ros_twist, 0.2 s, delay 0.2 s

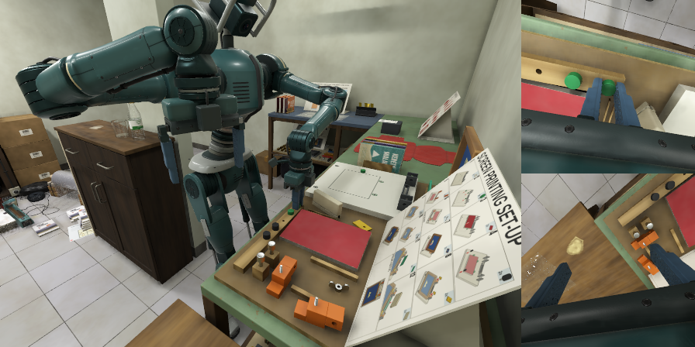R 348 -431 281, 1 1 -100, 41 91 1, 110. L 371 -97 41, 1 0 -100, -1 100 0, 18. Base. Camera 652 -701 450, -52 74 -42, 82 57 -1

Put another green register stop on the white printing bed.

right_twist: {linear: {x: 0.000, y: 0.000, z: 0.000}, angular: {x: 0.00, y: 0.00, z: 0.00}}
right_gripper: {position: 0.110}
left_twist: {linear: {x: 0.073, y: 0.125, z: 0.193}, angular: {x: 0.00, y: 0.00, z: 0.00}}
left_gripper: {position: 0.000}
cmd_vel: {linear: {x: 0.000, y: 0.000}, angular: {z: 0.00}}
